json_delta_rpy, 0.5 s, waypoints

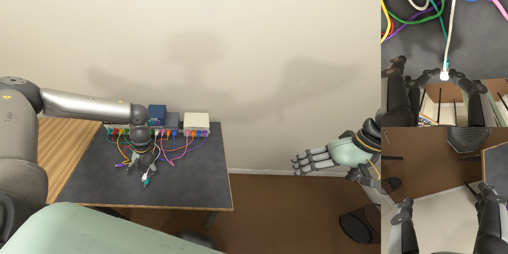R 424 -330 276, 0 0 -100, 0 100 0, 126, tips 0 -75 145, 23 74 147, 0 74 147, -23 74 147. L 353 294 60, -26 2 -96, -3 -100 -1, 14, tips 0 17 144, 23 -81 144, 0 -15 146, -23 -79 145. Base. Camera 130 20 701, 64 17 -75, 25 -97 0

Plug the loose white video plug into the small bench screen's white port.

{"right": {"position": {"x": 0.2, "y": 0.4, "z": -0.4}, "index": {"index_x": 0.0, "index_y": -0.1, "index_z": 0.0}, "middle": {"middle_x": 0.0, "middle_y": -0.1, "middle_z": 0.0}, "ring": {"ring_x": 0.0, "ring_y": -0.1, "ring_z": 0.0}}, "left": {"position": {"x": 41.2, "y": 11.5, "z": 43.2}, "rotation": {"roll": -0.4, "pitch": 0.2, "yaw": 44.4}, "grip": 0.00, "thumb": {"thumb_x": 0.0, "thumb_y": -18.2, "thumb_z": -8.5}, "index": {"index_x": 0.0, "index_y": 2.9, "index_z": 1.1}, "middle": {"middle_x": 0.0, "middle_y": 28.6, "middle_z": -14.7}, "ring": {"ring_x": 0.0, "ring_y": 0.3, "ring_z": 0.1}}}
